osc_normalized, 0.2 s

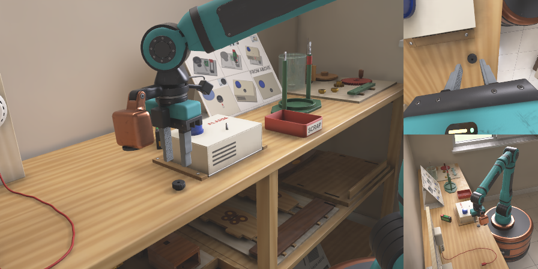R 500 205 69, 0 0 -100, -99 15 0, 40. Camera 84 771 358, 50 -80 -33, -86 -51 -6

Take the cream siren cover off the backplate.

[0.043, -0.141, 0.179, -0.002, -0.008, -0.546, -0.36]
